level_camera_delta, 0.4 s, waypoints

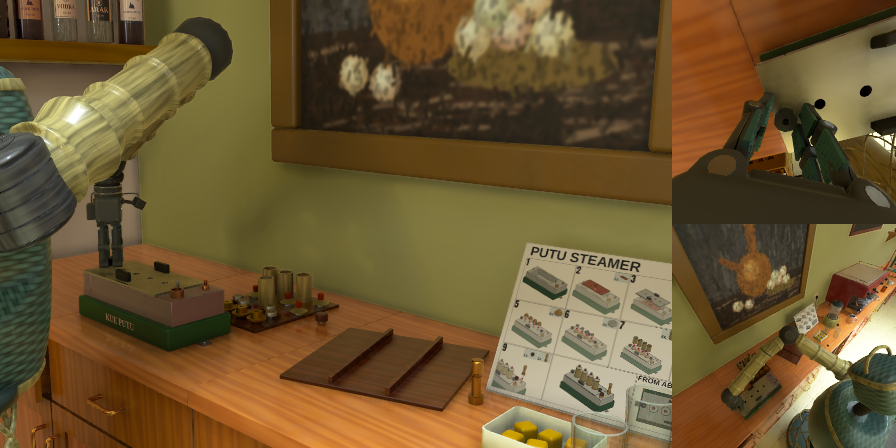R -530 408 1707, 0 100 0, 23 0 -97, 36. Base. Camera 536, 0 19 98, 100 -1 0

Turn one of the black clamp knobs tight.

R501500500500400500500
